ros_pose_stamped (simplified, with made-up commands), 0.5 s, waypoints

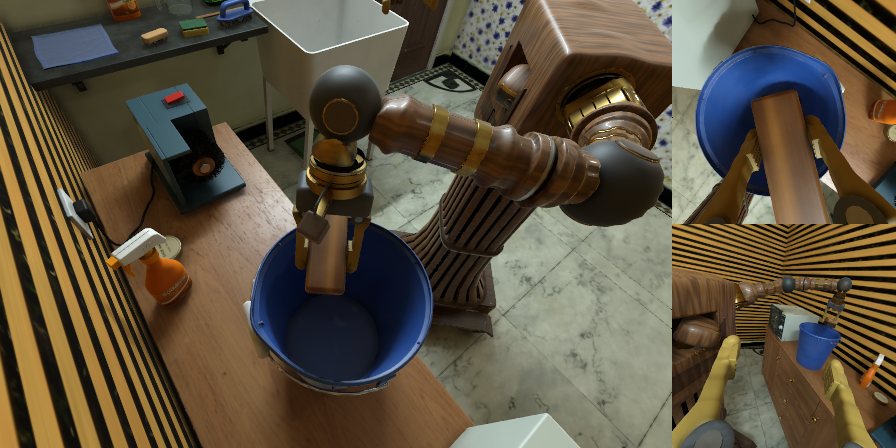R 408 -88 419, -33 94 -7, 94 32 -8, 100. L 493 565 342, -2 29 -96, 99 11 1, 51. Camera 482 793 745, 1 -58 -82, -99 -14 8
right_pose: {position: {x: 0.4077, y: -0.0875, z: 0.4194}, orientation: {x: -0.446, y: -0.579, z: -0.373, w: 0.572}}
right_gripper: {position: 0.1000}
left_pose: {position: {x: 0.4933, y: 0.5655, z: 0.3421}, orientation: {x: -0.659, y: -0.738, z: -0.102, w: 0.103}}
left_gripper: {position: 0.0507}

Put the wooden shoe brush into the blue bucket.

right_pose: {position: {x: 0.4079, y: -0.0876, z: 0.4194}, orientation: {x: -0.446, y: -0.579, z: -0.374, w: 0.571}}
left_pose: {position: {x: 0.4573, y: 0.6069, z: 0.3177}, orientation: {x: -0.629, y: -0.764, z: -0.089, w: 0.107}}
left_gripper: {position: 0.0359}
